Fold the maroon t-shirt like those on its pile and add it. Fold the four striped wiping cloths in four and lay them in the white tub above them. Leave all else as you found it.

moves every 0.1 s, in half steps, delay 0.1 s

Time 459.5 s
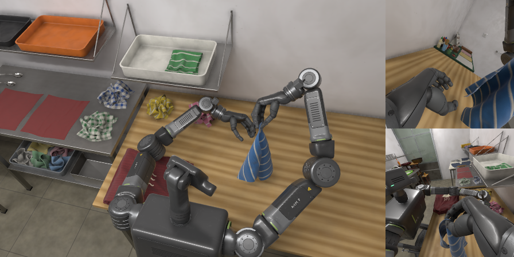C552 R537730427466571438412500548000t515544622i522556625m504556625r487552622l473554609e580742385 L530786457534542416407500463037t515479624i521427625m504428625r487427622l472425609e425787450

L505510454498488500500t500496499m500501500r500502500l500502500
L507510452498486498500t500500501m500501501
L509508454498486498500t500498500m500501500
L509504460t501492498i500504499m500502499
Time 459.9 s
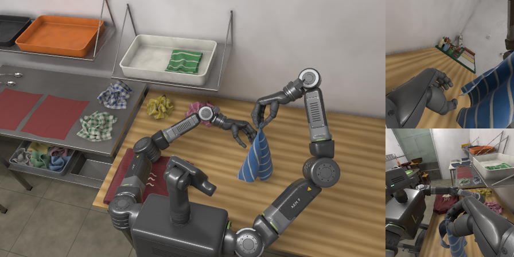C552 R537730427466571438412500548000t515544622i522556625m504556625r487552622l473554609e580742385 L532788449541541419411500455032t515476624i521429625m504429625r487429622l472427609e419791450

L509502464t500499500i500501500m500501500r500501500l500501500
L508502470t500496500i500502500m500501500
L510500470t499503502r500502500l500502500
L510500474t500499500r500501500
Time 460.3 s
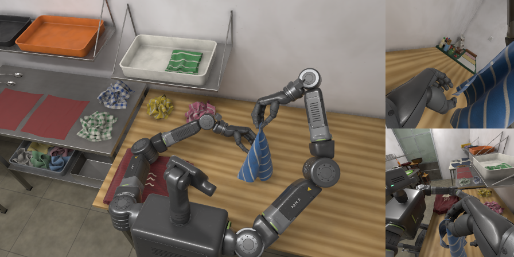C552 R537730427466571438412500548000t515544622i522556625m504556625r487552622l473554609e580742385 L534789442543541420412500453026t515472624i521431625m504430625r487430622l472428609e419792450

L510498476t500502500m500502500
L508498484
L506498488t500502500
hold
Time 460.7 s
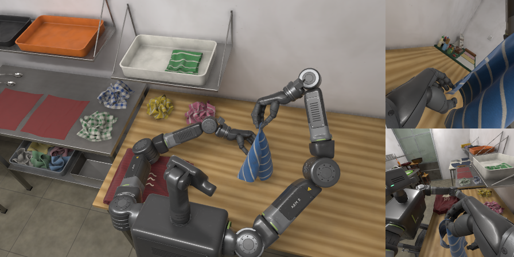C552 R537730427466571438412500548000t515544622i522556625m504556625r487552622l473554609e580742385 L537790438543541420412500453027t515473624i521432625m504432625r487431622l472430609e420792449

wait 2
Lm500499500r500503500l500503500
Lt500494499i500502500m500501500
Lt500498500i500501500
Lt500497500i500501500m500501500
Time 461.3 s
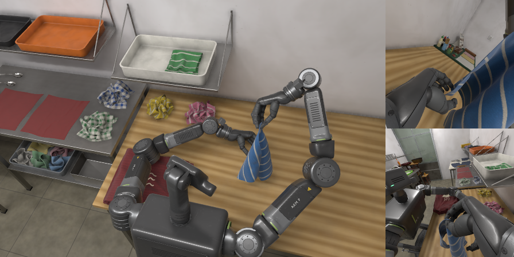C552 R537730427466571438412500548000t515544622i522556625m504556625r487552622l473554609e580742385 L537790438543541420412500453024t515472624i521433625m504432625r487434622l472432610e420792449

Lt501490498i500505499m500503500
Lt500499500i500501500m500500501
Lt501494498i500504499m500502499
Lt499506501i500499501m500501500
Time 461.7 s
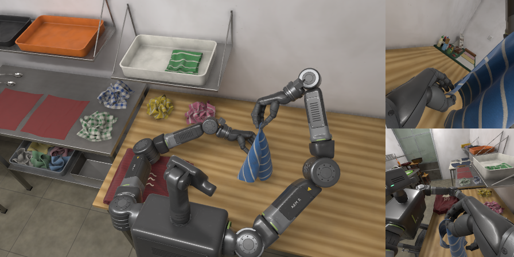C552 R537730427466571438412500548000t515544622i522556625m504556625r487552622l473554609e580742385 L537790438543541420412500453016t516466623i521436625m504435625r487434622l472432610e420792449

Lt500504501m500501500r500503500l501503500
Lt500500501i499500500
Lt500501501i500502500m500501500r500502500
Lt500497499i500503499
Lt501490497i500507499m500504499
Lt500499500i500501500m500501500
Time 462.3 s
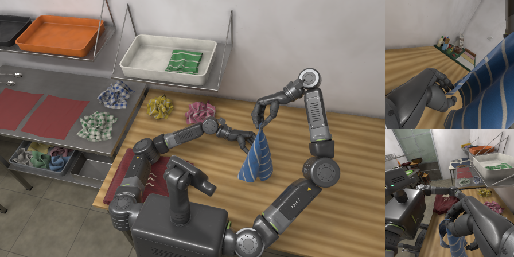C552 R537730427466571438412500548000t515544622i522556625m504556625r487552622l473554609e580742385 L537790438543541420412500453016t515468624i521438625m504436625r487437622l473435609e420792449

Lt500496500i500501500m500501500r500503500l500502500
Lt499503502i500500501m500502501
Lt500497499i500503499m500501499
Lt500502501i500500501m500501500
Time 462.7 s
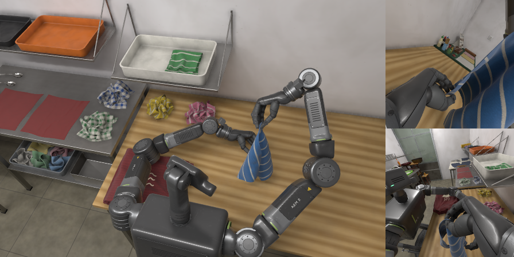C552 R537730427466571438412500548000t515544622i522556625m504556625r487552622l473554609e580742385 L537790438543541420412500453009t515464623i521441625m504439625r487440622l473437609e420792449

Lt500501500r500503500l500503500
Lt500496499i500502500m500502500
Lt500500501i500503500m500501501
Lt500499500i500502499m499500500
Lt501493498i500505498m500502499
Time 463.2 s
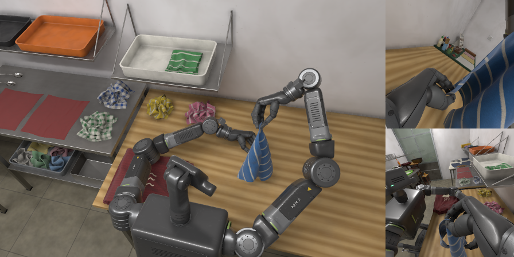C552 R537730427466571438412500548000t515544622i522556625m504556625r487552622l473554609e580742385 L537790438543541420412500453008t515464624i521443625m504440625r487442622l473440609e420792449

Lt500499500i500501500m500501500
Lt500496499i500503500m500502500r500504500l500505500
Lt499503501i500498501r500502500l500503500
Lt499499501i500503500m500505500r500505500l500506500
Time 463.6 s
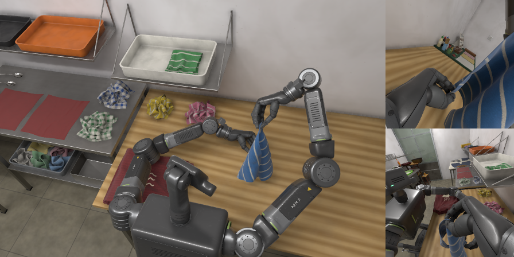C552 R537730427466571438412500548000t515544622i522556625m504556625r487552622l473554609e580742385 L537790438543541420412500453002t516460623i521445625m504442625r487445622l473443610e420792449

Li500503500r500505500l500506500
Lt500497500i500504500m500505500r500505500
Lt500496500i500504500m500505500r500506500l500505499
Lt500495500i500505500m500505500
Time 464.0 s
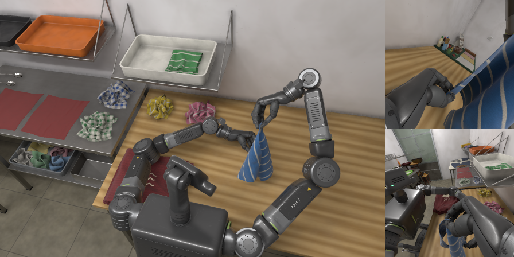C552 R537730427466571438412500548000t515544622i522556625m504556625r487552622l473554609e580742385 L537790438543541420412500453000t515460625i521447626m504447625r487450622l472449609e420792449

Lt500494500i500506499m500505500
Lt500493499i500506498m500505500
Lt501491497i499506498m501503499
Lt502482493i498511496m501505497
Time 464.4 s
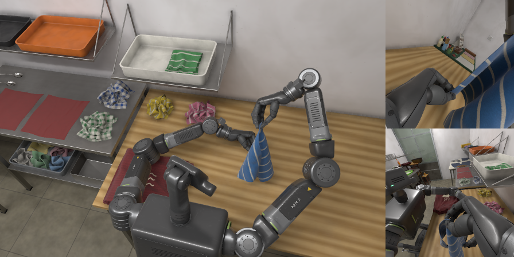C552 R537730427466571438412500548000t515544622i522556625m504556625r487552622l473554609e580742385 L537790438543541420412500453000t515460626i522448626m504450627r487453622l472451609e420792449

Lt503474489i498515494m501507495
hold
hold
hold
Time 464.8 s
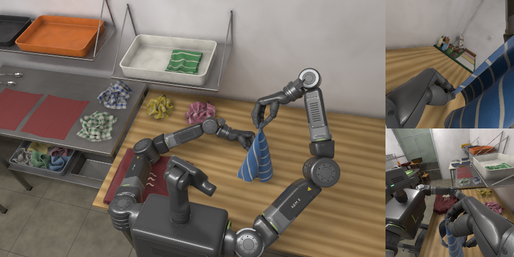C552 R537730427466571438412500548000t515544622i522556625m504556625r487552622l473554609e580742385 L537790438543541420412500453000t515459625i522449626m504451625r487453622l472451609e420792449

Lm501506497
hold
hold
hold
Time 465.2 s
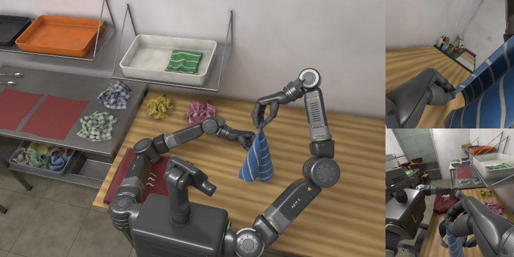C552 R537730427466571438412500548000t515544622i522556625m504556625r487552622l473554609e580742385 L537790438543541420412500453000t515459625i522449626m504451626r487453622l472451609e420792449

hold
hold
hold
hold
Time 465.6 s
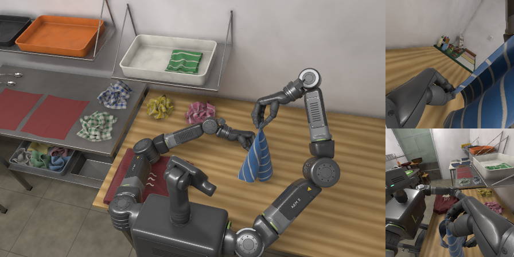C552 R537730427466571438412500548000t515544622i522556625m504556625r487552622l473554609e580742385 L537790438543541420412500453000t515459625i522449626m505451626r487453622l472451609e420792449

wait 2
R504498498502500498500e498490498 L488490500504496502500e486482506
R512498500506500496500e498480488 L478480502506490504500e472466512
R524498498510500496500e498466480 L466468502510486506500
R530498498512502496500e498462472 L458462501514482508500
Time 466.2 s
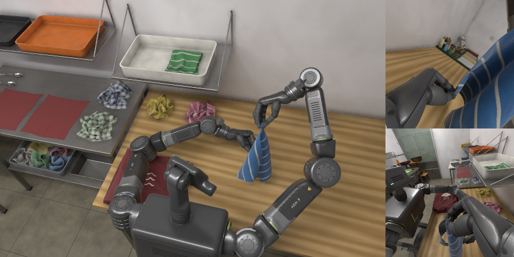C552 R540730427467573440412500548000t515544622i522556625m504556625r487552622l473554609e580739382 L534787438546545423414500448000t515459625i522449626m505451626r487453622l472451609e415786451

R536500499512502494500e496462470 L456460499516480510500
R536502499514502494500e496466474 L456458497516478512500
R534504500514502494500e494470478 L460460495516478512500
R532504500514502494500e496478482 L464462495516478510500
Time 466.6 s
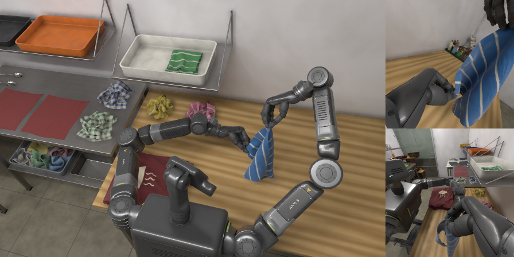C552 R547731427469579448413498549000t515544622i522556625m504556625r487552622l473554609e580732376 L526780439553556436423500436000t515459625i522449626m505451625r487453622l472451609e405771452

R532504500512502494500e496484486 L468462494516480510500
R532504500512502494500e498488488 L472460492516480510500
R532506498512502494500e500492490 L478464490516480512500
R532504498514502494500 L484464486516480512500
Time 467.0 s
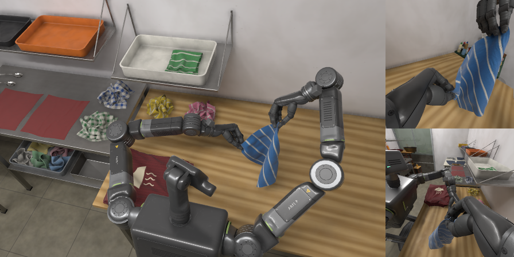C552 R554732428471584455413497550000t515544622i522556625m504556625r487552622l473554609e580729373 L521773438556566451433502426000t515459625i522449626m505451625r487453622l472451609e400758450

R530506500512502494500 L488466484514478514500
R530508500512502494500 L494466482512478514500
R528510500510502494500 L496468480510478516500
R528510500510502496500 L494468480508480516500
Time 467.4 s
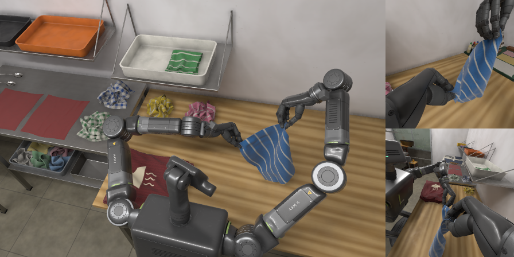C552 R561735429473589462414496551000t515544622i522556625m504556625r487552622l473554609e581730371 L520768436555575465444502417000t515459625i522449626m505451625r487453622l472451609e402746448

R528510500510502496500 L494466478508480516500
R526512500510504496500 L496468476508478516500
R526514500510504494500 L498468474508478518500
R526516500510502496500 L498470472508478518500
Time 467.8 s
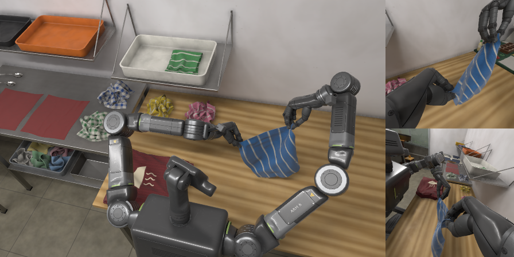C552 R567737430475592469415494553000t515544622i522556625m504556625r487552622l473554609e583732370 L519762432551583477457501410000t515459625i522449626m505451625r487453622l472451609e408734443

R526516500512502496500 L498470470508480516500
R526516502512502496500 L500470468508480516500e543438457
R524516500510502494500 L502470468508478516500
R524518500510502496500 L504472466510478518500
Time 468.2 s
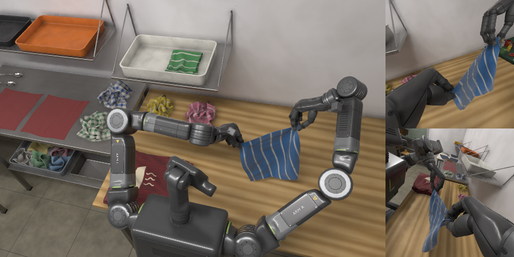C552 R573741430477594476416493553000t515544622i522556625m504556625r487552622l473554609e586734368 L520757426543589488470502405000t515459625i522449626m505451625r487453622l472451609e417722435

R524520500512504496500 L507474464508478518500
R524520500512504496500 L509474462508480516500
R522522500510502494500 L511474460508480516500
R522522502510502496500 L513474460508480516500
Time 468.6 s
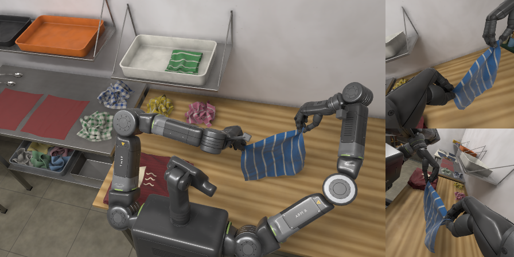C552 R578746431479596484416491554000t515545622i522556625m505558626r487552622l473554609e588737364 L522752420533594499484504401000t515458625i522448626m505451625r487453622l472451609e427713425

R518518502508502496500 L510480466506482514500
R514512500506502496500 L506486474506486510500
R508506500 L500492484
hold
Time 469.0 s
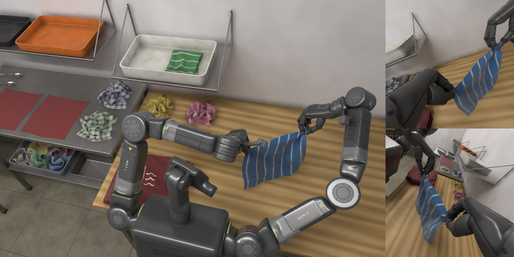C552 R581749431480597488416490554000t515545621i522555625m505560627r487552622l473554609e590739363 L524749415526596505494507400000t516457625i523447627m505450625r487453622l472451609e436709417

hold
hold
hold
L494496498
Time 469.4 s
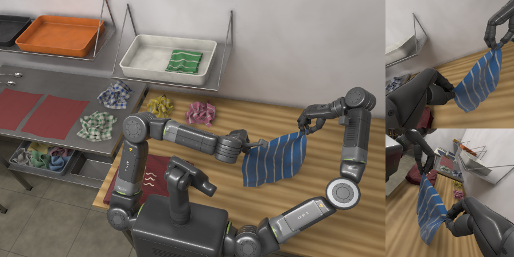C552 R581749432480597488416490554000t515545621i522556625m505560627r487552622l473554609e590739363 L524749415526596505494507400000t516457625i523447627m505450626r487453622l472451609e436709416

hold
hold
hold
hold
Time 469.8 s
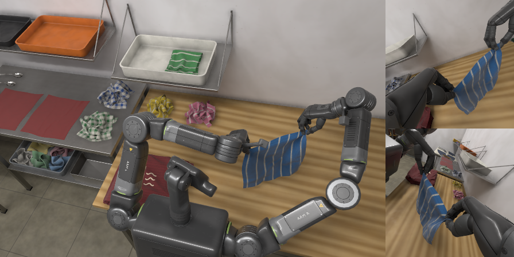C552 R581749432480597488416490554000t515545621i522556625m505560627r487552622l473554609e590739363 L524749415526596505494507400000t516457625i523447627m505450625r487453622l472451609e436709416

hold
hold
hold
hold
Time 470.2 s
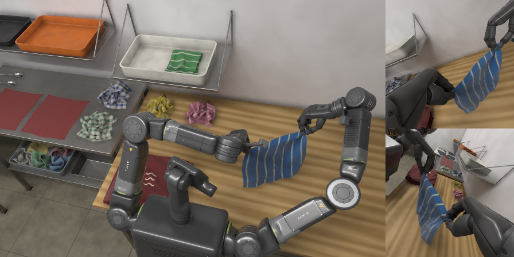C552 R581749432480597488416490554000t515545621i522556625m505560627r487552622l473554609e590739363 L524749415526596505494507400000t516457625i523447627m505450625r487453622l472451609e436709416

hold
hold
hold
hold
hold
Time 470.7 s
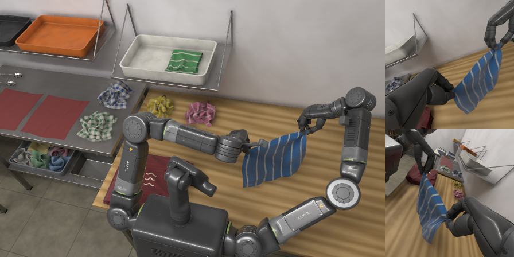C552 R581749432480597488416490554000t515545621i522556625m505560627r487552622l473554609e590739363 L524749415526596505494507400000t516457625i523447627m505450625r487453622l472451609e436709416

hold
hold
hold
hold
R500512502504504498500 L492512500
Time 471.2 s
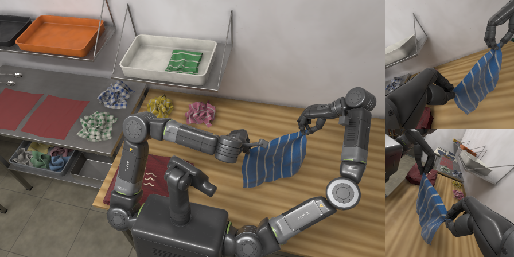C552 R581749432480597488416490554000t515545621i522556625m505560627r487552622l473554609e590739363 L524749415526596505494507400000t516457625i523447627m505450625r487453622l472451609e436709416

R498530504506504496500 L492530504
R498552508508504494500 L492552510
R496564514510502492500 L492564514e500516522
R492568518510504492500 L490570518
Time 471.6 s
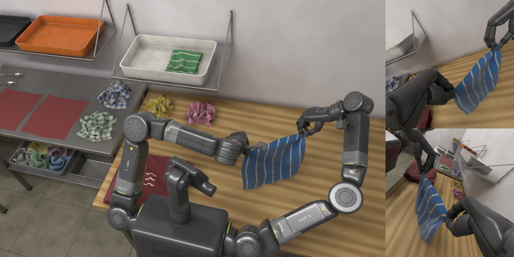C552 R580756433482598492417489554000t515545621i522556625m505560627r487552622l473554609e593744359 L524756416526596505494507400000t516457625i523447627m505450625r487453622l472451609e436711419

R490566522510504492500 L488566522500500500500
R490562526510502492500 L486562528500498500500
R490558532510500492500e504514498 L486558534
R487554540510502494500 L483556540498498500500
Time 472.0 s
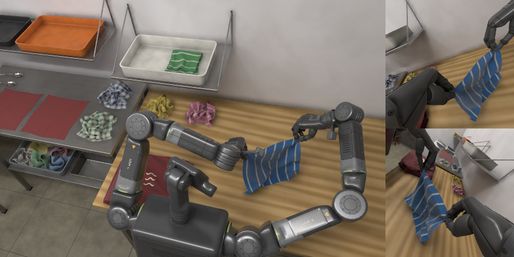C552 R578770438487599499416490554000t515545621i522556625m505560627r487552622l473554609e595748357 L523769421526596506495507400000t516457625i523447627m505450625r487453622l472451609e436715424

R485554546510502494500 L481556546498496500500
R485552552510502492500 L479554552500496500500e488524528
R485550556510500492500 L477552556500496500500e484524528
R483548560510500492500 L475550558500496500500e482526530
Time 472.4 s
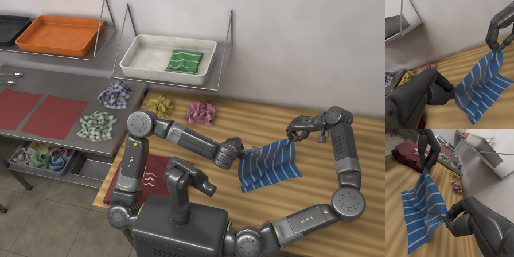C552 R576780447491599505416490553000t515545621i522556625m505560626r487552622l473554609e595750361 L520780431526596506498507400000t516457625i523447627m505450625r487453622l472451609e434720430

R483548560510502494500 L475548560500496500500e480530532
R483546562510502494500 L475548560500496500500e480530530
R483544562510502494500 L475546560e480532530
R483542560510502494500 L475546560500496500500e480530528
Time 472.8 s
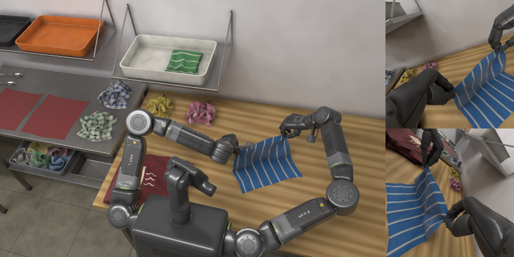C552 R572790459494599511415489552000t515545621i522556625m505560626r487552622l473554609e593753369 L517789443526596507501507400000t516457625i523447627m505450625r487453622l472451609e430725435

R483542560512502494500 L475544558502496500500e484528524
R485542558514502496500 L477544556504496500500e486528522
R485540560518504498500 L477542558506496500500e484528522
R483540560520504498500 L477542560506496500500e488528520
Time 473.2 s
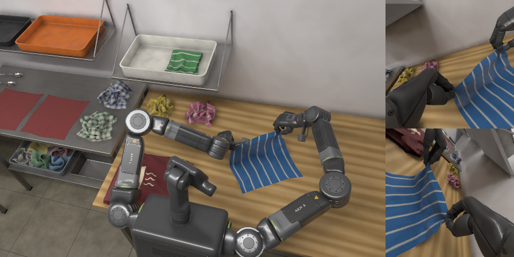C552 R569798471497598519415487551000t515545621i522556625m505560626r487552622l473554609e590756376 L513798455525596509504509400000t516457625i523447627m505450625r487453622l472451609e427730439

R481538560520504498500 L477540562506496500500
R481534562518504498500 L477536562506496500500
R481530564518504500500 L475534564506496500500
R481526566516504502500 L475530566506498500500
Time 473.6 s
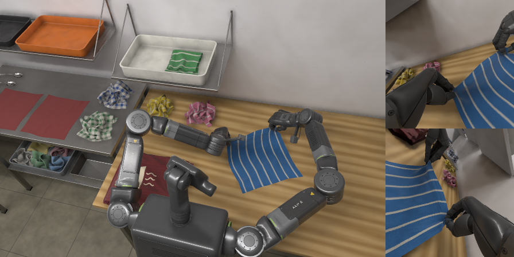C552 R565806483497595530416482551000t515545621i522556625m505559626r487552622l473554609e587761383 L510805467525596514507513401000t516457625i523447627m505450625r487453622l472451609e425735443

R481522566514504502500 L473526566506500500500e482522514
R485516556510504502500 L477518554e484520512
R489510542508504502500 L481512540504500500500e484524514
R496504522506502502500 L488506522e488522514
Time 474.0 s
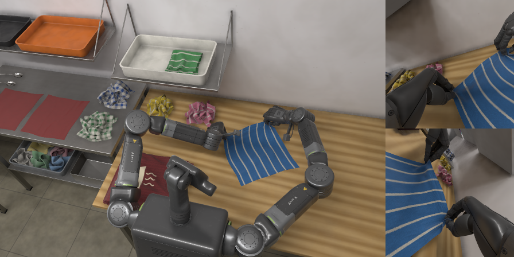C552 R561810495496593538417476550000t515545621i522556625m505559626r487552622l473554609e582766391 L506809479524595518507516402000t516457625i523447627m505450625r487453622l472451609e422739445

L492502508
hold
hold
hold
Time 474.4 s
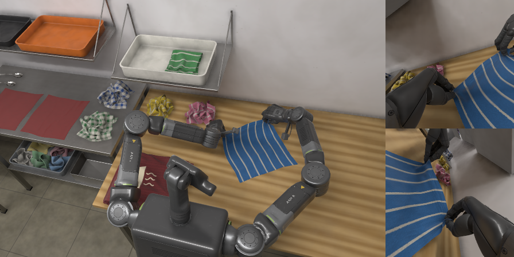C552 R561810497495592539417474550000t515545621i522556625m505559626r487552622l473554609e582767391 L505810481524595519508517402000t516457625i523447627m505450625r487453622l472451609e421741446

hold
R504490494500500498500 L496494490
R506482484498496498500 L500486482
R512472472498492498500 L504476468502500500500
R515468464498490496500 L509474460
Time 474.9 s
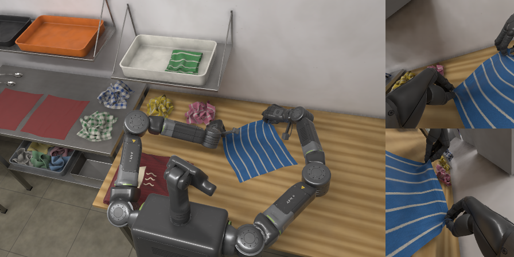C552 R561809495495592539416475548000t515545621i522556625m505559626r487552622l473554609e583766390 L506808479524595519508518402000t516457625i523447627m505450625r487453622l472451609e422739445

R517470458498488496500 L511474456502498500500
R517474456498488496500 L511480454502498500500
R517480454498490496500 L511486452
R517484454498490494500 L513488450502500500500e528486486
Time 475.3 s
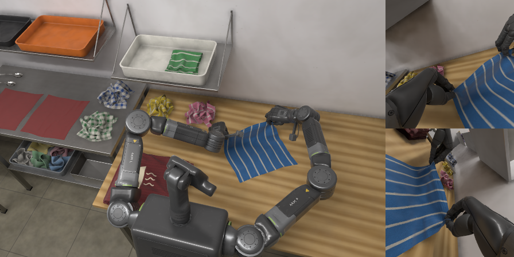C552 R564804487494593537411478541000t515545621i522556625m505559626r487552622l473554609e587764385 L509804471524595521509520402000t516457625i523447626m505450625r487453622l472451609e426736443

R517488450496490494500 L513490448504500500500e530484484
R517490450496488494500 L513492446504498502500
R517492450498490494500 L513496446
R515496450498490494500 L513500446502498500500
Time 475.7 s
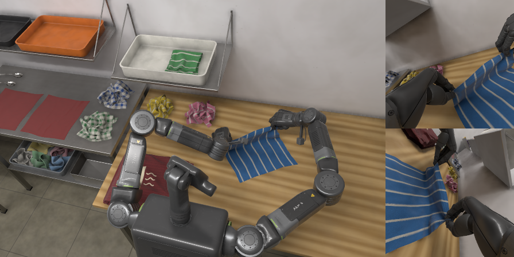C552 R568802478495593536408482534000t514545621i522555625m505559626r487552622l473554609e590763378 L512802462523594524511522403000t516457625i523447626m505451625r487453622l472451609e432733440

R515502450496490496500 L513506448504500500500
R515508450496490496500 L513512448504500500500e536514495
R517514450498490496500 L513518450e538534503
R515518452498490494500 L513520452502498500500e538544507
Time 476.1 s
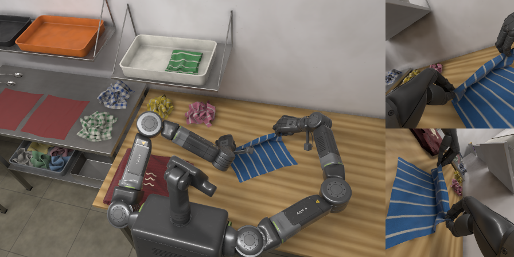C552 R571804469496594534405485528000t514545621i522555625m504559626r487552622l473554609e594764371 L516803452523594526511524404000t516457625i523447626m505451625r487453622l472451609e439736439

R515520454498490496500 L511522452502498500500e536548509
R513522454498490496500 L511522454504498500500e536552507
R513526458498492496500 L511526458e534556506
R511526460498492496500 L511526460e536560503
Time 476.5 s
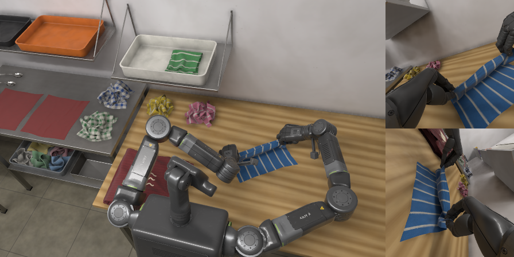C552 R574808460496594533403488522000t514545621i522555625m504559626r487552622l473554609e596765365 L519808443522593528512526404000t516457625i523447626m505451625r487453622l472451609e446745440

R511534458498490496500 L509534460502498500500e534562502
R511534460498490496500 L511534462e536566499
R511532462498492496500 L511532462e532564496
R511530462500494498500 L509530462e530564494
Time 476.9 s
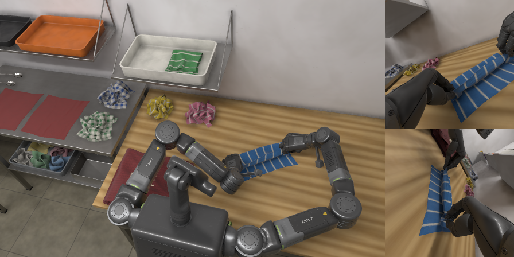C552 R577815452497595532402491516000t514545621i522555625m504558626r487552622l473554609e598768360 L521815436522593530513527405000t516457625i523447626m505451625r487453622l472451609e452758440

R506524468500496500500 L506524468e524552492
R504518476 L502518476e516538494
R500508488 L500510486e510522494
hold
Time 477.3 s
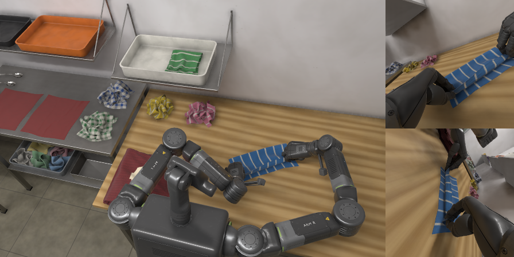C552 R579820447496595532401491513000t514545621i522555625m504558626r487552622l473554609e599769356 L523819430522593530513527405000t516457625i523447626m505451625r487453622l472451609e456766439

hold
hold
R502498498t503512495 L498498498498500500500
Rt502506498i499493498m500495498r500502500l500502500 L498496496496502500500t501483493i497512495m500504498r500498500l500499501e496514504
